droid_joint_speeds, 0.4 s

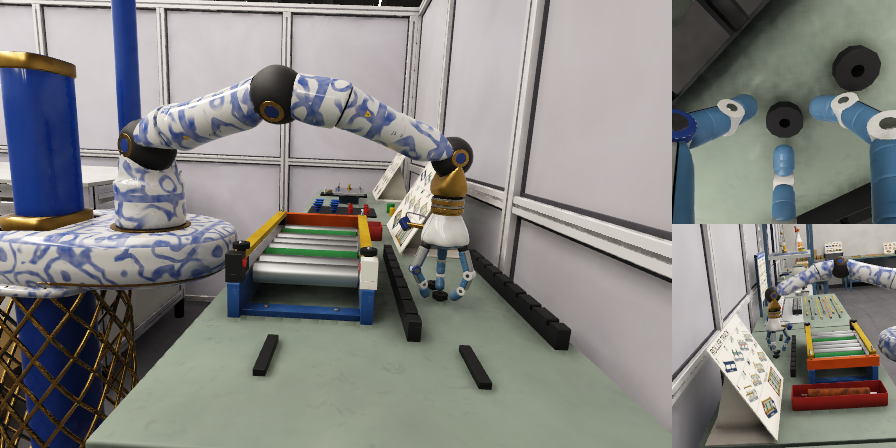R joints 29 69 46 58 -46 68 -7, 668 -89 23, 1 1 -100, 94 33 1, 44, tips 0 -31 147, 26 15 147, -26 15 147. Torso joints 570. Base. Camera 487 -838 286, -3 98 -19, 100 4 4

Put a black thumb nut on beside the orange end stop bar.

[0.00, 0.01, -0.01, 0.00, 0.00, -0.01, 0.00, 0.70, 0.000, 0.009, 0.000, -0.005, -0.004, 0.000, 0.005, -0.002, 0.000, 0.000, 0.000, 0.000, 0.000]
